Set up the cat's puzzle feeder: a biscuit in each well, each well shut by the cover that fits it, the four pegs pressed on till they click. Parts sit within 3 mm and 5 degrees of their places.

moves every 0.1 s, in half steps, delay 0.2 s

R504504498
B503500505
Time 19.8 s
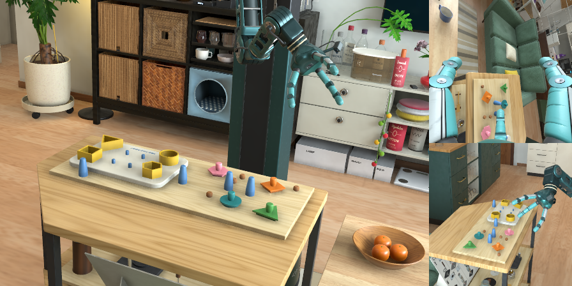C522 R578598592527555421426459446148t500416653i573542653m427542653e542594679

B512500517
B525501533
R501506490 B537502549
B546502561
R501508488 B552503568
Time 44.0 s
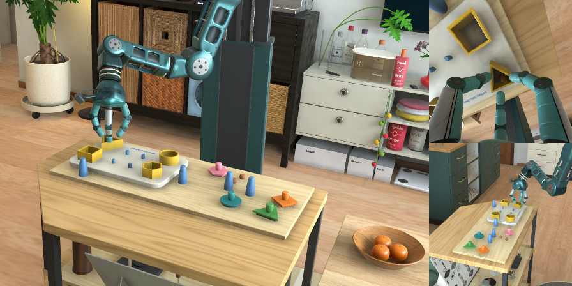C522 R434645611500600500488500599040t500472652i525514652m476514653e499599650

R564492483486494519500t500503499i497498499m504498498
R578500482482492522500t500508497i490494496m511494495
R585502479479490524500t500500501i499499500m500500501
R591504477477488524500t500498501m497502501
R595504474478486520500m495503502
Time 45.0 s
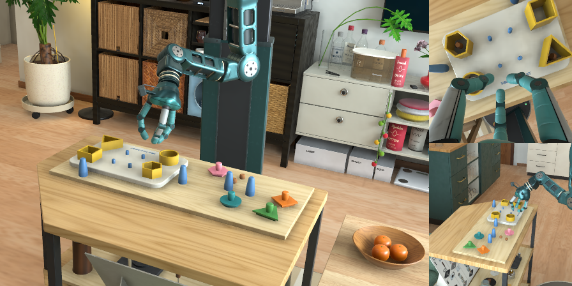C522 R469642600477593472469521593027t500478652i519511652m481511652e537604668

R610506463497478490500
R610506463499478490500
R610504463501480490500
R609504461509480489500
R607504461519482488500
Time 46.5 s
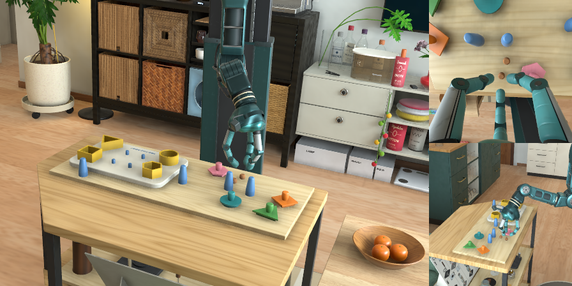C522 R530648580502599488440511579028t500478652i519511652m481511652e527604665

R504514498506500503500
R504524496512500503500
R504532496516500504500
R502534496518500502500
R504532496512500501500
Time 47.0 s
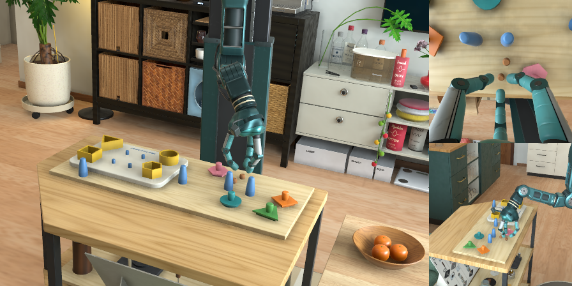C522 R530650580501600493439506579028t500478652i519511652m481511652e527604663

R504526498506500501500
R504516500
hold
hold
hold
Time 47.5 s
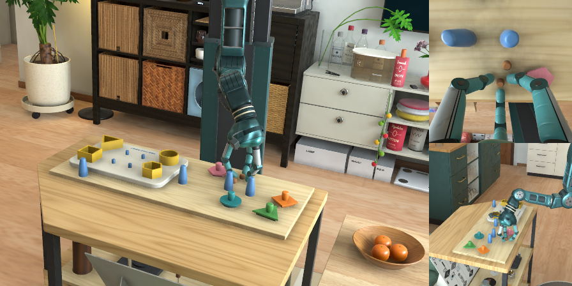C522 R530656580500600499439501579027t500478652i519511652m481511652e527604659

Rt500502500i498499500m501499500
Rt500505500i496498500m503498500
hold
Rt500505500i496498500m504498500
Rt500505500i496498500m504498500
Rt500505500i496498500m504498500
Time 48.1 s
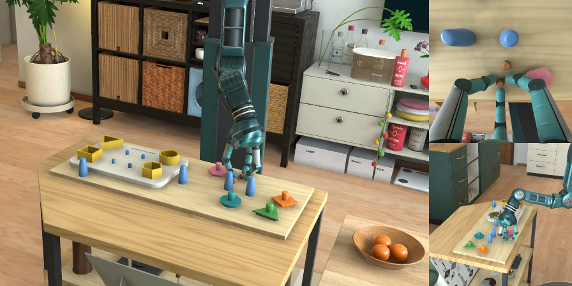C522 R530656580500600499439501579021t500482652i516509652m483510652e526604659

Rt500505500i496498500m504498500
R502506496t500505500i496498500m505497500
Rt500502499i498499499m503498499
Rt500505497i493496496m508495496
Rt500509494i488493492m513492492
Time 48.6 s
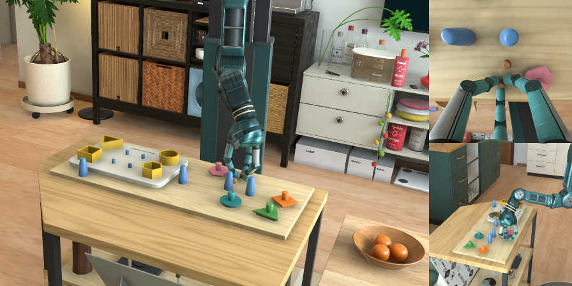C522 R530656580500600500439501579013t500488653i513507653m485509653e527604659

Rt500510494i486492491m514492491
Ri487493492m514492492
hold
Ri488493493m513493493
hold
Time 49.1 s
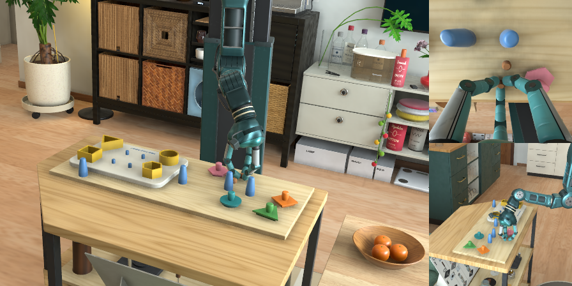C522 R530656580500600499439501579010t500488651i511507652m486508652e527604659

hold
R504488498
R500470500496502500500
R487450505484502498500
R471440511474504499500
R450448517468504501500
R431466521466506502500
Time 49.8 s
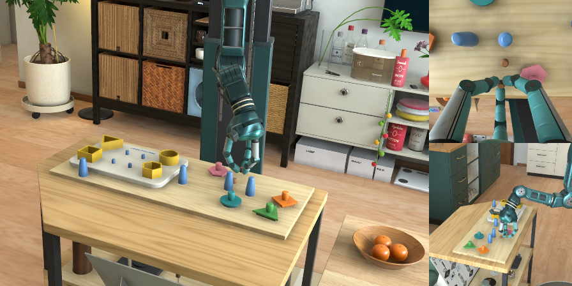C522 R529650580501600494440505580010t500488651i511507652m486508652e527604661

R415486523469508507500
R403498522479510510500
R400502518501510510500
R400502514523508506500
R406504510536506500500
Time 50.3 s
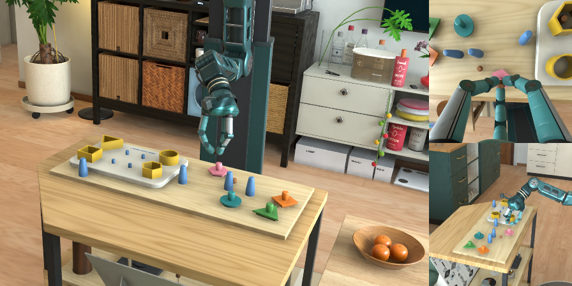C522 R508641585497595468444525579010t500488651i511507652m486508652e533603676

R415508509539506494500
R427512510533506493500
R439516510527504493500
R463522506517502496500
R482522500510502497500
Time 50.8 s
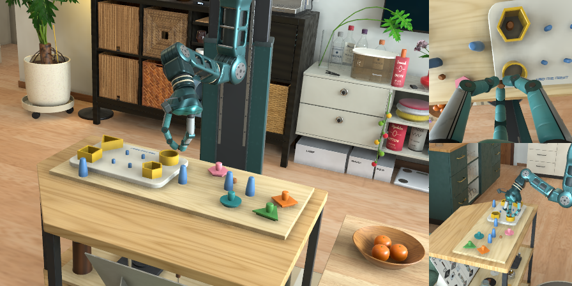C522 R484642590497600491448506585010t500488651i511507652m486508652e524604658

R496516500
hold
hold
hold
hold
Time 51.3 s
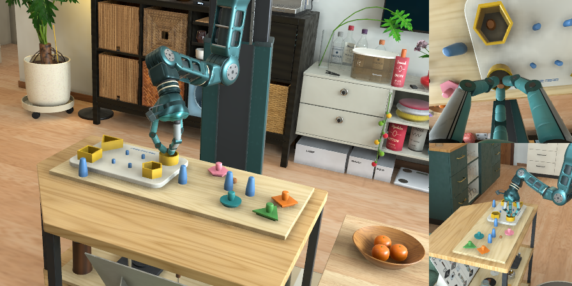C522 R478646591500600500450500586010t500488651i511507652m486508652e519604653

hold
R507504495
hold
R504502496
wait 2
Rt500507497i491495495m510494495
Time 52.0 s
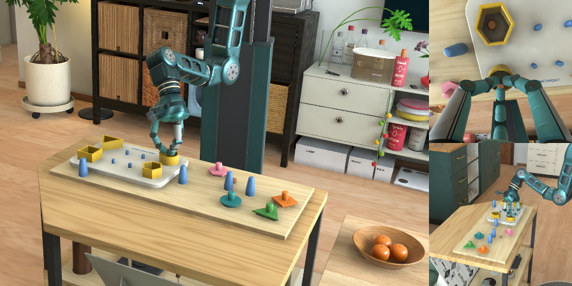C522 R479646591500600500449500586010t500488651i511507652m486508652e519604653

Rt500502499i497498499m503498499
Rt500499500i501500500m499500500
Rt500499500
Rt500498499i501501499m499501499
Rt500498500i502501500m498501500
Rt500493500i505503500m495503500
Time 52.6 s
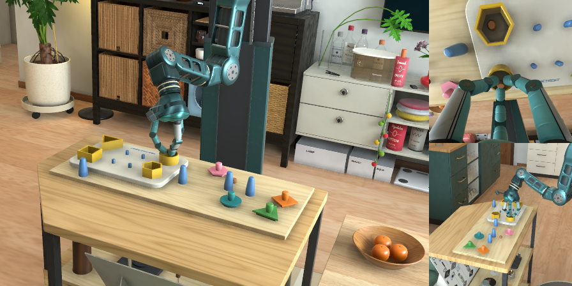C522 R479646591500600500450500586014t500487652i513507652m485509652e519604653

Rt500488500i510506500m490506500
Rt500488500i509505500m492505500
Rt500492501
Ri503502501m497502501
Ri503502501m498501501
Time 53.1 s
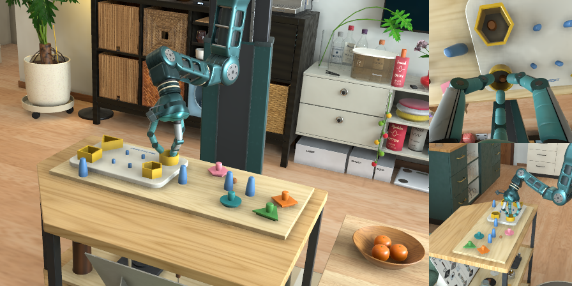C522 R479646591500600500450500586033t500476651i521512652m478513651e519604653

Rm498501501
Ri503502501
Rm498501501
Ri504502501
Rm501500500
R504502498t500503500i500500501m503498500
R511496495498500502500t500506500i498499501m505497500
R521488492494498503500i497498501m505497500
R537488488487494507500t500502499i498499499m502499499
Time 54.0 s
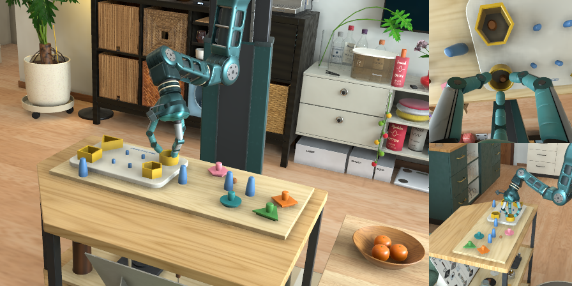C522 R479645591500600500450500586038t500473653i524514652m476514653e519604653

R554492484479492508500t500506498i492495497m508495497
R564498481473490509500t500501500i498499500m501499500
R569502477469488509500
R573504476469486509500
R579506472473484505500
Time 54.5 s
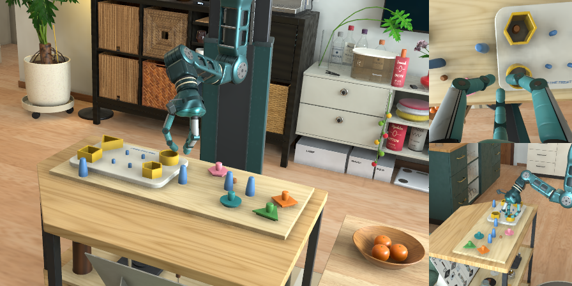C522 R490643587494598482444511582024t500479652i518510652m483510652e526604661

R586504467490480499500t500499500
R591504461507478495500
R589506457521480494500
R581510460527484495500
R568514467523488496500
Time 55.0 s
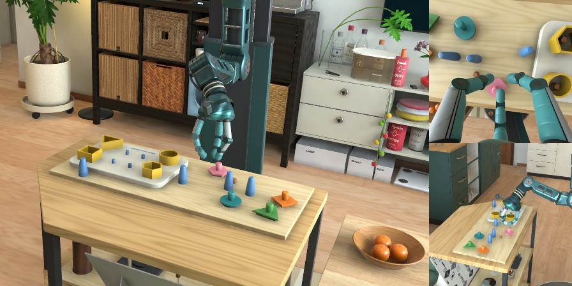C522 R510643579497596471431519570028t500478652i519511653m481511652e529604668

R555520478516490498500
R538522486510494499500
R521522492506496499500
R508516497
R504508498502500500500
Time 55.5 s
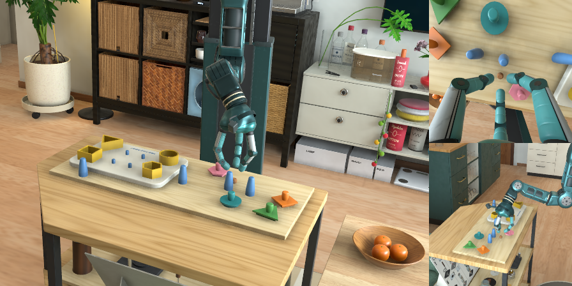C522 R524647572500599486425509565028t500478652i519511653m481511652e526604656

hold
hold
R502512498504500500500
R502524498510500501500
R502532496516500502500
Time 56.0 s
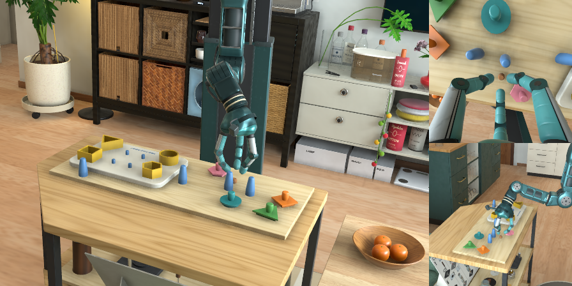C522 R524648572501599487425509565028t500478652i519511653m481511652e526604655

R503534494520500502500
R502532496516500502500
R502526498
R504516500
hold
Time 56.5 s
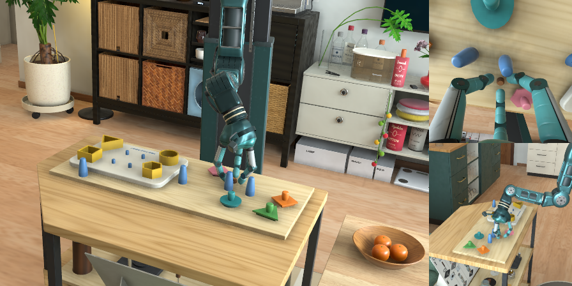C522 R524655572500600500424500566028t500478652i519511653m481511652e525604648

R504506500
hold
Rt500503500i498499500m502499500
Rt500505500i496497500m504498500
hold
Rt500505500i495497500m504498500
Rt500505500i495497499m504498500
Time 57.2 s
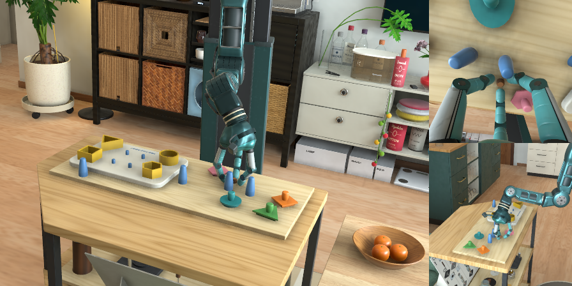C522 R524656572500600499424500566025t500480652i519511653m482510652e525604649

Rt500505500i494497499m504498500
Rt500505500i494497499m504497500
Rt500505500i495497500m504497500
Rt500503499i495497498m504498498
Rt500506496i490494494m509495494
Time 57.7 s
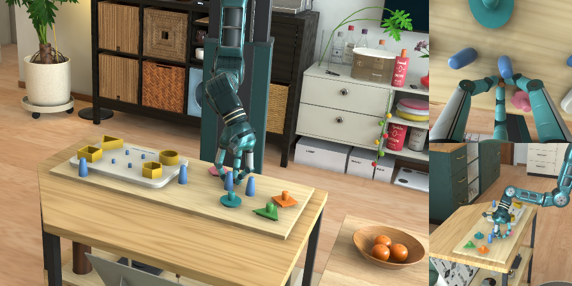C522 R524656572499600499424500566014t500487653i515509653m487508653e525604649

Rt500510494i485491491m514492491
Rt500510494
hold
hold
R504490500500502500500
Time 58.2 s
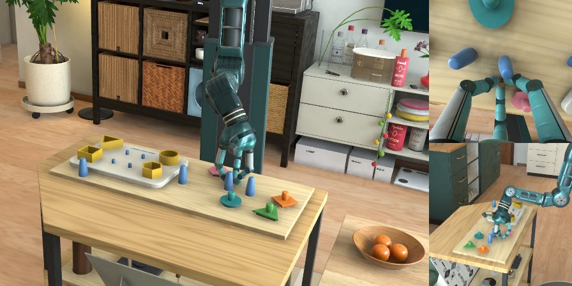C522 R524656572500600499424500566010t500488652i514508652m488507652e525604649

R502474500496502500500
R490452501486504499500
R475442507476506499500
R457448512470508501500
R442464514468510503500
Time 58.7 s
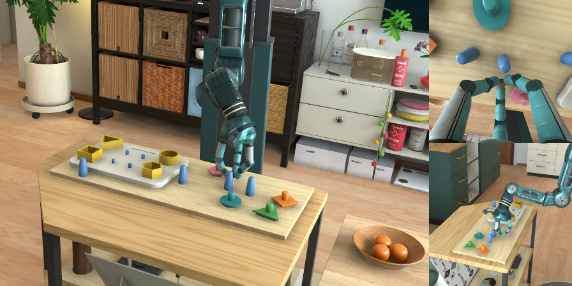C522 R523650572500600495426504567010t500489652i514508652m488507652e525604651

R428482517467512505500
R418494517469514509500
R406500514481518510500
R398502513493520509500
R396502513499520508500
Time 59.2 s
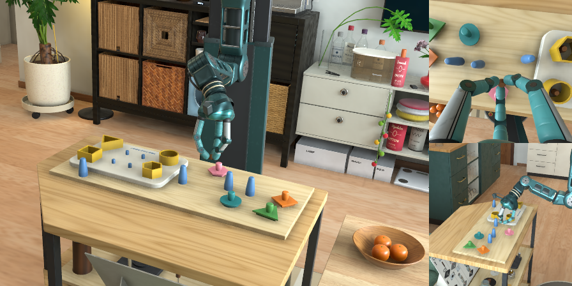C522 R506641576496594466431522570010t500489652i514508652m488507652e529604666

R394504515501520506500
R394504515503522506500
R394502513503522508500
R396502513503522508500
R396502513503520506500
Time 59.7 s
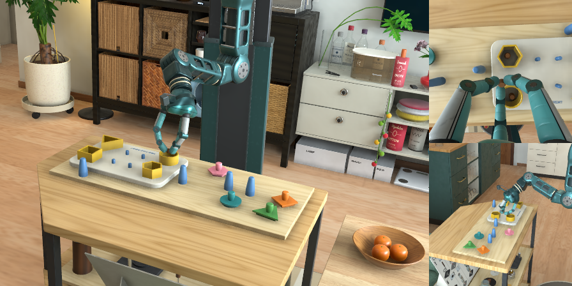C522 R477641581484592465444521580010t500489652i514508652m488507652e527604662

R396502513506520501500
R396502511513518495500
R404502510521516488500
R417500507526512481500
R427502504526510479500
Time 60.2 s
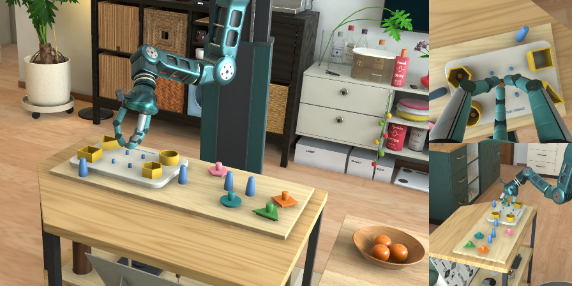C522 R449641585477593473458516590010t500489652i514508652m488507652e514603653

R433504505524508478500
R443510504520506480500
R453514505516506484500
R471518505511504489500
R486516501507502495500
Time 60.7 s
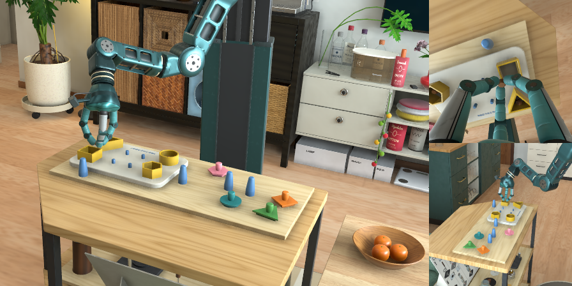C522 R429642588494600495468503595010t500489652i514508652m488507652e490593640

R498510500
hold
hold
hold
hold
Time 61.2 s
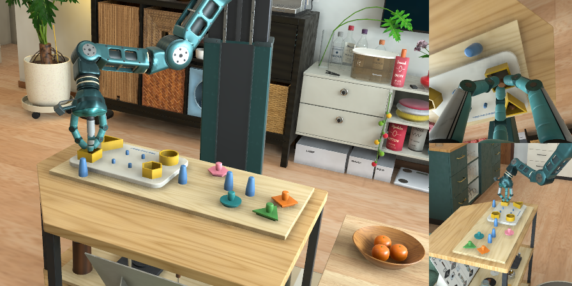C522 R424646589500600500470500595010t500489652i514508652m488507652e483589637

hold
R502496498
R502494498
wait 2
R502496500
hold
R502496498t500504498i493496496m507497497
Rt500499500i499500500m501500500
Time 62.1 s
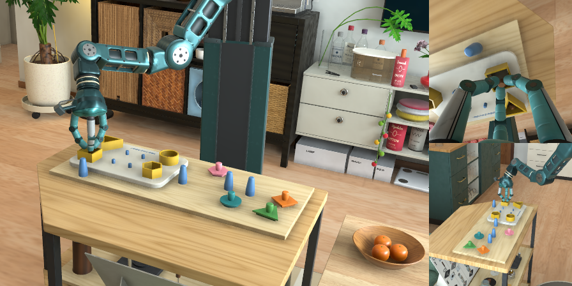C522 R424646589500600500470500595010t500489652i514508652m488507652e483589637

Ri501500500m499500500
Rt500499500i501501500m499501500
Rt500498500i502501500m498501500
Rt500497500m498501500
Rt500491500i507504500m493504500
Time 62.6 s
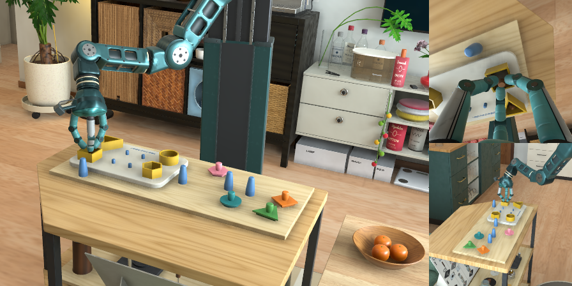C522 R424646589500600500470500595015t500486652i515509653m487508652e483589637

Rt500487500i509505500m490506500
hold
Ri507504500m494504500
Ri505503500
Ri504503500
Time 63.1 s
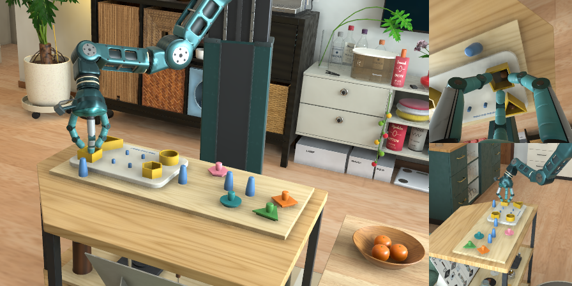C522 R424645589500600500470500595036t500473652i522513652m477513652e483589637

Ri500500501
Rt500499501i499499500
Ri498499500
Rt500498501
hold
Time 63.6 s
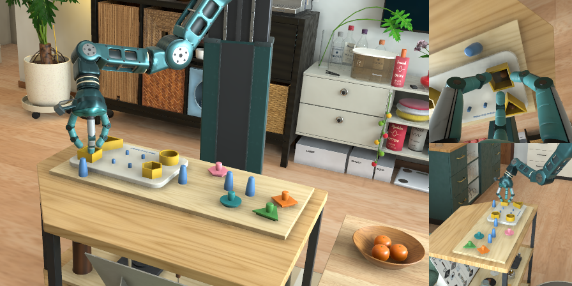C522 R424646589500600500470500595040t500473652i526515653m475514652e483589637

R502496498t500496500i501501500m498501500
R502486498t500489500i506504500m493504500
R504476498498502504500t500482500i511506500m489507500
R504468498491504509500t500483500i515508500m486508500
R504468500486508515500t500485500i516509500m484509500
R504470500482510520500t500486500i516509500m484509500
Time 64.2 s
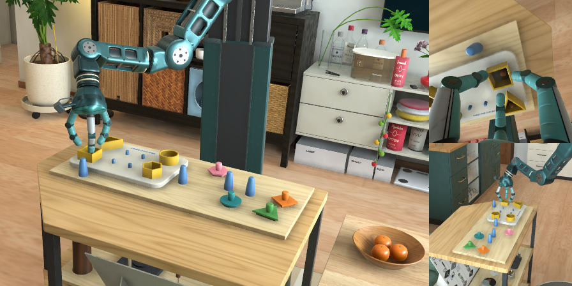C522 R424643589500600500471500596055t500462653i530517652m470517652e484589637

R502472498480512522500t500484500i516509500m484509500
R499476494480512522500t500483500i516509500m484509500
R493482491482510520500t500482500i516509500m484509500
R489490489484508518500t500483500i516509500m484509500
R489496487486508515500t500488500i514508499m486508499
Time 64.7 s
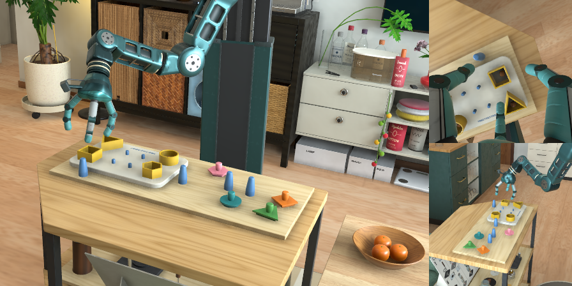C522 R423635588482597485479511597109t500436653i554531653m446531653e493596643

R491498487491506511500t500492500
R495500489495504508500t500494500m496502500
Rt500497499
hold
R504502498t500501500
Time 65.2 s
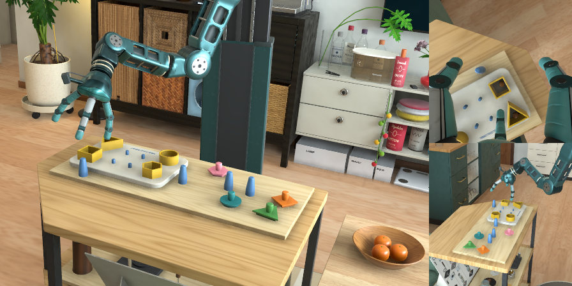C522 R419633585469592476483519597148t500416653i573542652m427542652e497598645

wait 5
R506502499
hold
hold
hold
R493502491
R478502482
R459502468500498500500
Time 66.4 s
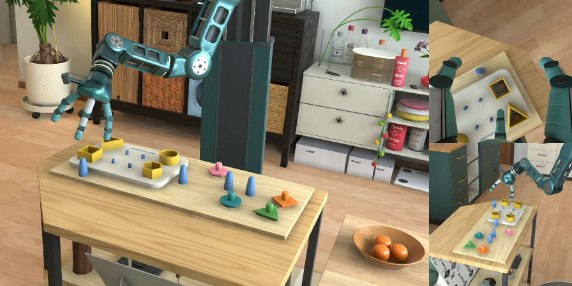C522 R419633585469592476483519597148t500416653i573542652m427542653e497598645

R450506461
R459520466
R476536479
R493536493
R502526498
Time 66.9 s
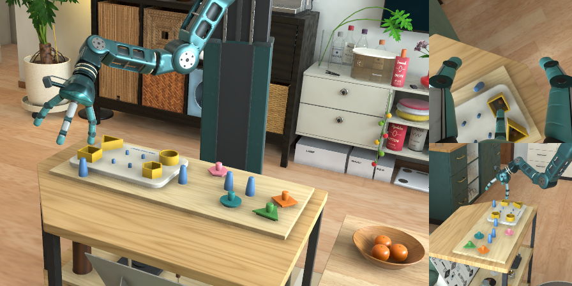C522 R408635578470592476482519596148t500416653i573542652m427542653e487592639

hold
R510508501
R515508496
R521506488
R526506485
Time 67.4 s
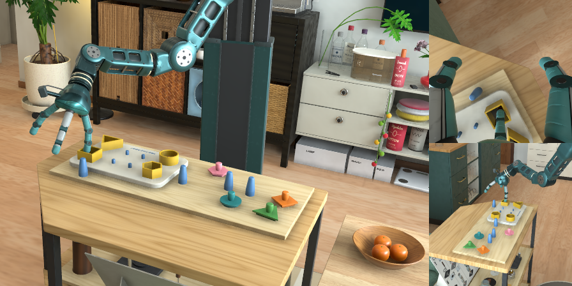C522 R407640577470592476483519597148t500416653i573542652m426543652e486591638

R526504487m502499501
R519502492m503498501
R511498495m501499500
R506488499
R508476503
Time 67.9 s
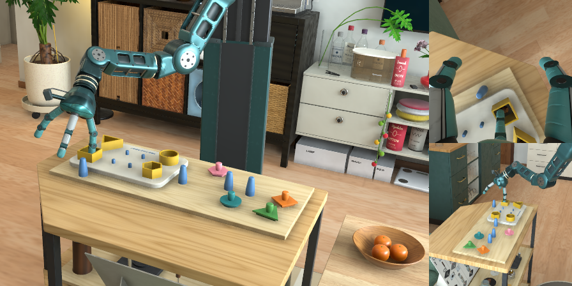C522 R411641574470592476482519597148t500416653i573542652m427542653e488592638

R516468516
R527468529
R536478542
R539492546500500500500
R529500531
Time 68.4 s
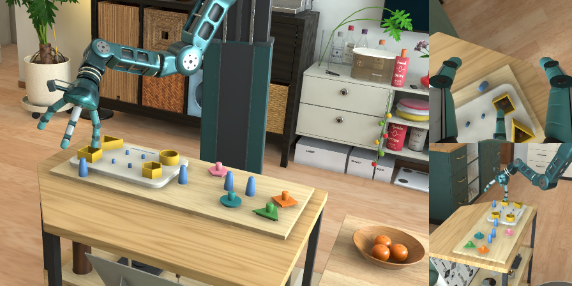C522 R413635577469592476482520596148t500416653i573542652m428542652e491594640

hold
hold
hold
hold
hold
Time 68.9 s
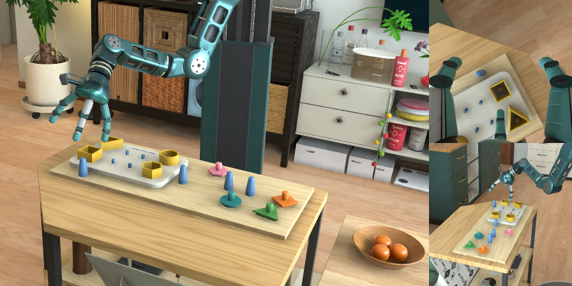C522 R418634584469592475482520596148t500416653i573542652m427542652e496597645

R495500491
R482502482
R467502470
R459508466
R467520472
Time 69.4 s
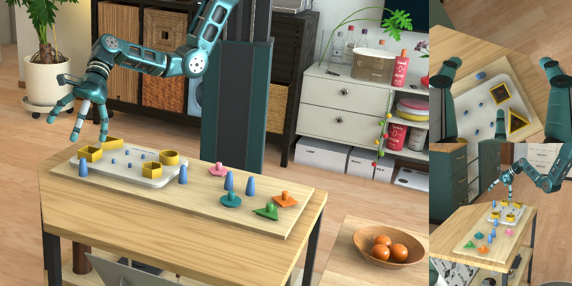C522 R416634582469592476482520596148t500416653i573542652m427542652e494596643

R486534484
R499534494
R504524498
R506512501
R508510501
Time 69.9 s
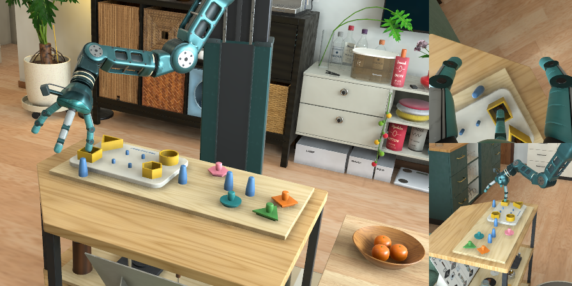C522 R408640576470592476482520596148t500416653i573542652m427542652e487591639

R511510495
R513508491
R515506490m502499502
R517506490m503498502
R513504491
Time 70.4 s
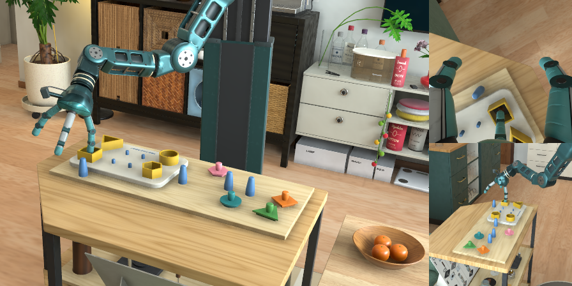C522 R409640576470592476483519597148t500416653i573542652m425543651e487591638

R508500497
R506490499
R508478503
R517468514
R529466529m499500500
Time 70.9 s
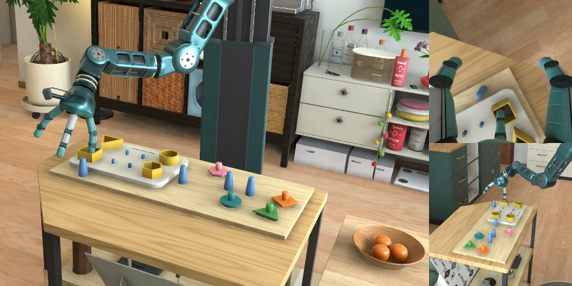C522 R410640575470592476483519597148t500416653i573542652m427542653e488592638

R538478540
R542492545
R531500529
hold
R504502498
